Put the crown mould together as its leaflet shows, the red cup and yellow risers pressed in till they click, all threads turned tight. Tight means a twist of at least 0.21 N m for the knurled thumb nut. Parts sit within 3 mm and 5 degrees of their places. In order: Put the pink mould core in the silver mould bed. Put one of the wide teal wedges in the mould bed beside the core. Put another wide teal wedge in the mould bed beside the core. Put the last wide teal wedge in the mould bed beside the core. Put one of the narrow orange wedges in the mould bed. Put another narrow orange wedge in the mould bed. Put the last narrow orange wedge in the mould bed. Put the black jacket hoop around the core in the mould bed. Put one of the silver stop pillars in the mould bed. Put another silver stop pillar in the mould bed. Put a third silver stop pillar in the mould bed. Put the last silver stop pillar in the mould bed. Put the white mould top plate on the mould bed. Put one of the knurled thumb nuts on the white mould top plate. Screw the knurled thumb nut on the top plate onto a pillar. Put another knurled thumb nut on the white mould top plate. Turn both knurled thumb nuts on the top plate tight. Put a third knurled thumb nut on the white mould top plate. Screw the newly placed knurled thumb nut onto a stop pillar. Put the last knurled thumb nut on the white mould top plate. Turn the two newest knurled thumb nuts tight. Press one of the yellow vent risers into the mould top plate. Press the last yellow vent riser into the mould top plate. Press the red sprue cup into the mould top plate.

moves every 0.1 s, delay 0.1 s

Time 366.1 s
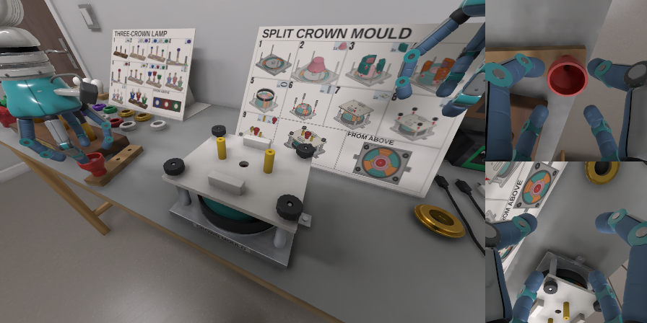C538 R564514303500600500436500423070t500459623i542500623m500542623r458500623e629471272 L423544315500600499557499418054t500534623i534500623m500466623r466500623e378449277 E500538

L502513498e505504506
L501511499
L500506499
hold
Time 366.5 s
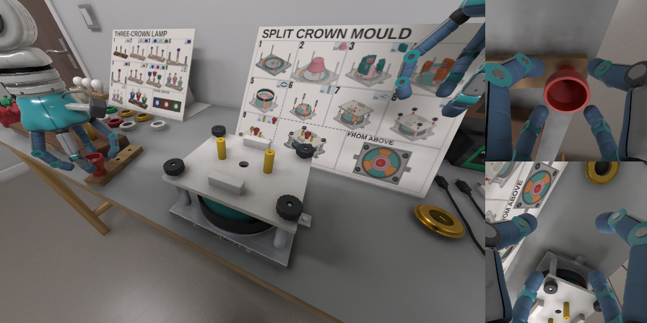C538 R564514303500600500436500423070t500459623i542500623m500542623r458500623e629471271 L424549314500600498557499418054t500534623i534500623m500466623r466500623e380451279 E500538

hold
Lt500496500i495500500m500504500r504500500
Lm500505500r505500500
Lt500496500i495500500m500505500
Lt500496500i494500500m500505500r505500500
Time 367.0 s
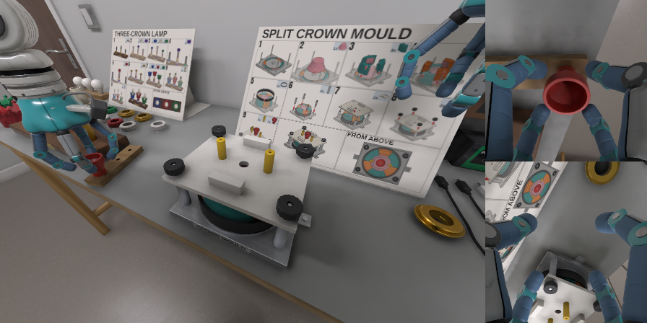C538 R564515303500600500436500423070t500459623i542500623m500542623r458500623e629471272 L424549314500600499557499418047t500530623i529500623m500470623r470500623e380451279 E500538

Lt500496500i495500500m500505500r505500500
Lt500496500i495500500m500505500
Lt500496500i494500500m500505500r505500500
Lt500496500i494500500m500505500r505500500
Lt500499500i498500499m500501500r501500500
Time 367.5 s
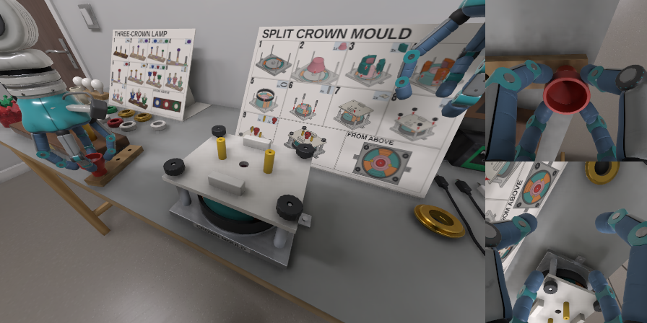C538 R564514303500600500436500423070t500459623i542500623m500542623r458500623e629471272 L424549315500600499557499418037t500525623i524500624m500475624r474500624e380451279 E500538

Lt500487494i480500490m500520491r520500491
Lt500475486i464500476m500536477r536500477
Lt500468478i456500463m500544464r544500464
Lt500469479i457500464r543500465
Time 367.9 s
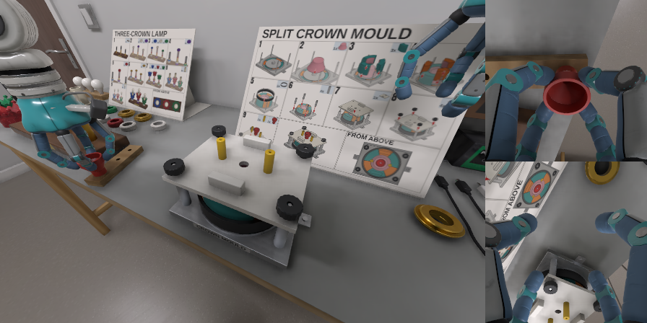C538 R564514303500600500436500423070t500459623i542500623m500542623r458500623e629471272 L424549315500600499557499418033t500523622i522500623m500477623r476500622e380451279 E500538

Li458500465m500542466r542500467
Lt500470480
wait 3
L500497499
L500489499
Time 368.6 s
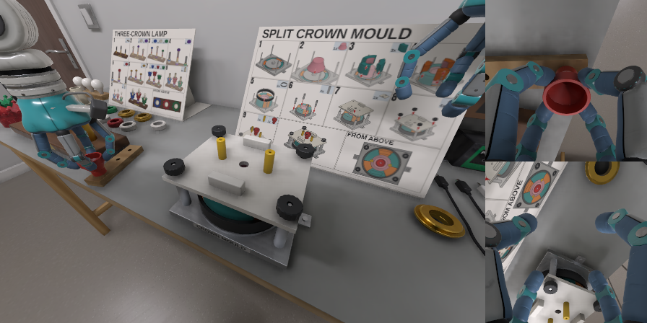C538 R564514303500600500436500423070t500459623i542500623m500542623r458500623e629471272 L424549314500600499557499418032t500523622i522500622m500477622r476500622e380451279 E500538

L501479500
L505470499
L513464497
L526463495500501500500
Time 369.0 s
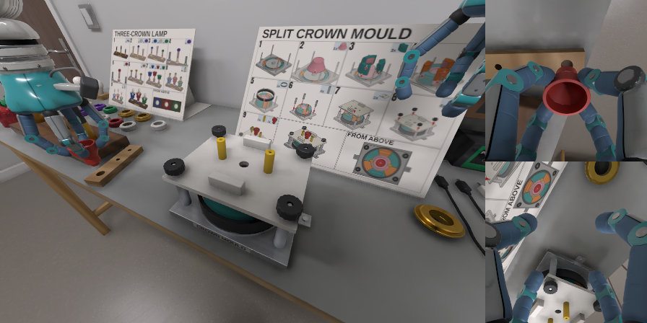C538 R564514303500600500436500423070t500459623i542500623m500542623r458500623e629471272 L427537314500600499557499418032t500523622i522500622m500477622r476500622e379445276 E500538

L538466492500502500500
L546471491500503500500e525483513
L549475491500503500500e530484516
L550478490500502500500e531487516
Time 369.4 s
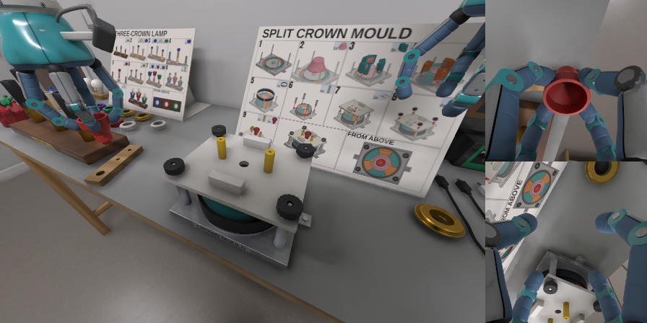C538 R564514303500600500436499423070t500459623i542500623m500542623r458500623e629471272 L445524311500600499554499416032t500523622i522500622m500477622r476500622e389438281 E500538

L550480490500502500500e534489516
L551481490500503499500e537490515
L552482490500503499500e539492514
L552485490500502500500e540492512
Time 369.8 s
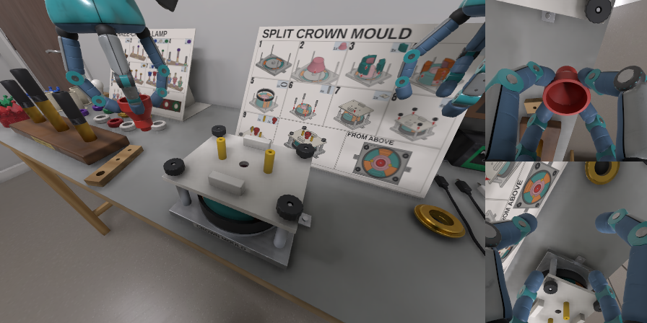C538 R564514303500600500436500423070t500459623i542500623m500542623r458500623e629471272 L467516307500600499550499414032t500523622i522500622m500477622r476500622e405433287 E500538

L552489490500502500500e544495511
L552495490500503499500e545499510
L551502490500503499500
L543516491
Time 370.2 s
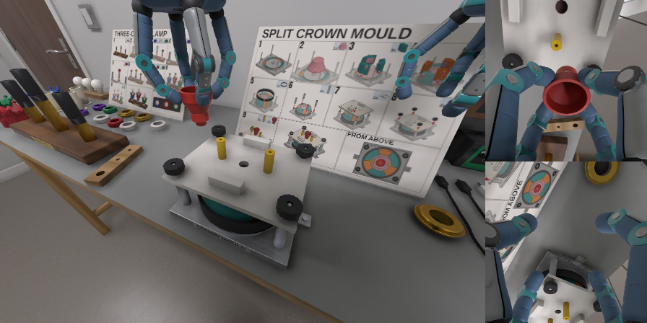C538 R564514303500600500436500423070t500459623i542500623m500542623r458500623e629471272 L490515303500600499547499412032t500523622i522500622m500477622r476500622e425433292 E500538

L532528493500501500500
L517529496
L506522498
L501511499
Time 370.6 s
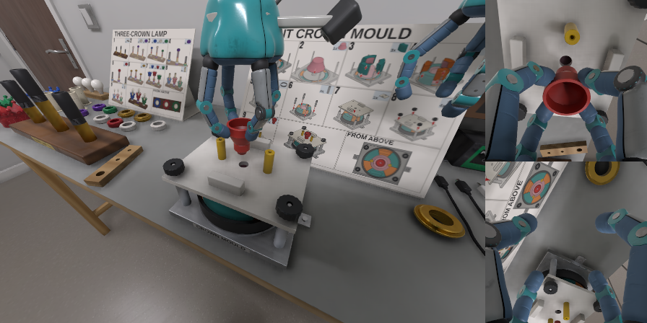C538 R564515303500600500436499423070t500459623i542500623m500542623r458500623e629471271 L499526301500600499546499411032t500523622i522500622m500477622r476500622e435440295 E500538

hold
hold
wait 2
L500502499501501499500
L501505499
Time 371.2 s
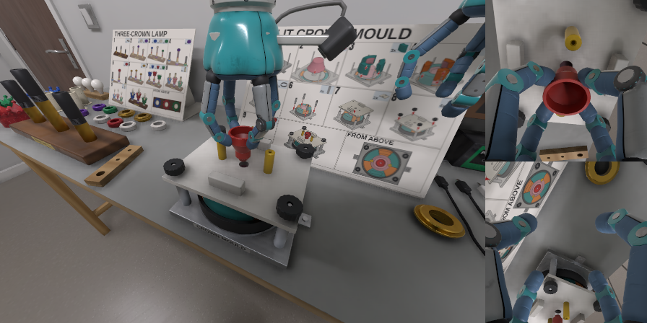C538 R564515303500600500436500423070t500459623i542500623m500542623r458500623e629471271 L500527301500600499546499411032t500523622i522500622m500477622r476500622e436441295 E500538

L501505499
L500504499
L500504499
L500503499
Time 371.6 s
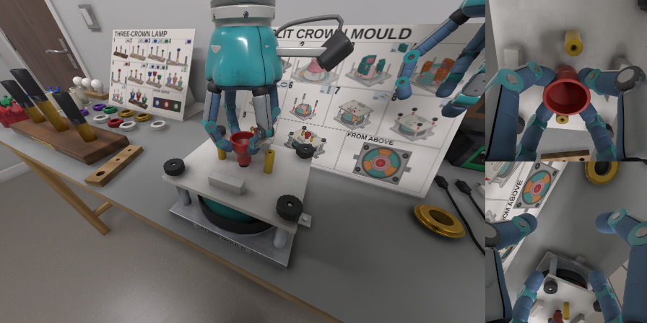C538 R564515303500600500436499423070t500459623i542500623m500542623r458500623e629471271 L500530301501600500546499411032t500523622i522500622m500477622r476500622e436443296 E500538

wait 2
L500499499
hold
Lt500471481i458499466m500542465r542499467
L500501499
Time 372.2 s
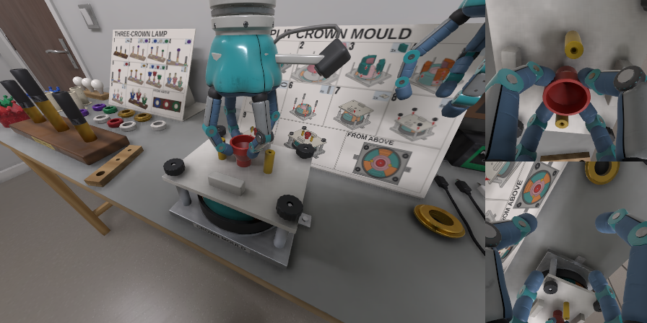C538 R564515303500600500436500423070t500459623i542500623m500542623r458500623e629471271 L500531301501600500546499411032t500523622i522500622m500477622r476500622e436443296 E500538

L500504499
L500506499
L499509499
L499512500
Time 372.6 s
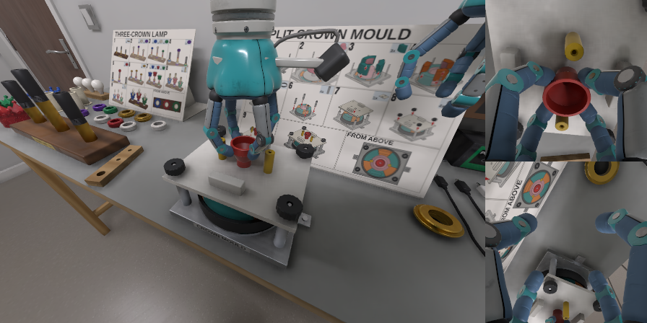C538 R564515303500600500436500423070t500459623i542500623m500542623r458500623e629471272 L500532302501600500546499411032t500523622i522500622m500477622r476500622e437444296 E500538

L499514500t500470480i458500465m500542467
hold
L499513500
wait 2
L499508500
L499503500
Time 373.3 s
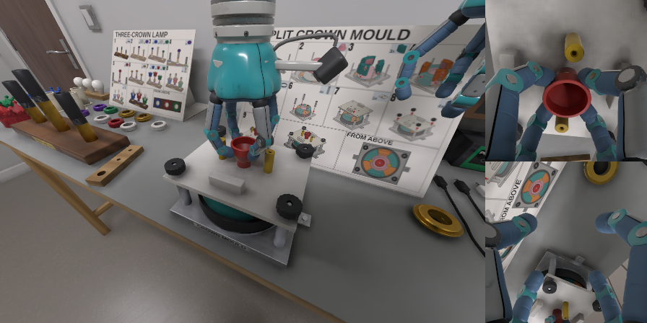C538 R564515303500600500436500423070t500459623i542500623m500542623r458500623e629471272 L500532302501600500546500411032t500523621i522500622m500477622r476500621e437444297 E500538

L500499500e502497499
L500496500
hold
hold
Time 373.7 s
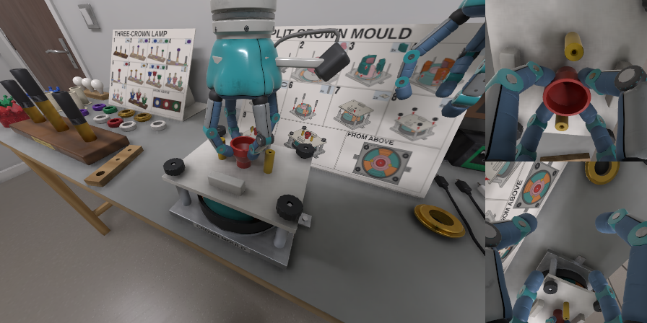C538 R564514303500600500436499423070t500459623i542500623m500542623r458500623e629471272 L500532301501600499546499411032t500523621i522500622m500477622r476500622e437443296 E500538

Lt500476487i465500477m500534478r534500479
Lt500491497i486500495m500514495r514500495
Lt500501500i501500500m500499500r500500501
L500497499t500502500i502500500m500498500r499500500
Lt500503499i502500499m500497499r498500499
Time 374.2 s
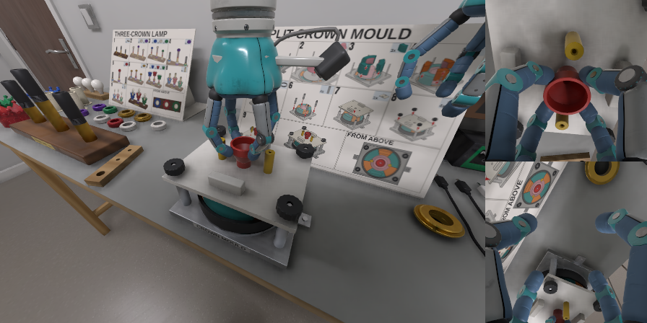C538 R564514303500600500436500423070t500459623i542500623m500542623r458500623e629471272 L500531301501600500546499411037t500526622i525500623m500475623r474500623e437443296 E500538

Lt500503499i503500499m500497499r497500499
Lt500514500i515500499m500487500r487500499
Lt500514501i516500500m500485501r484500500
Lr488500501
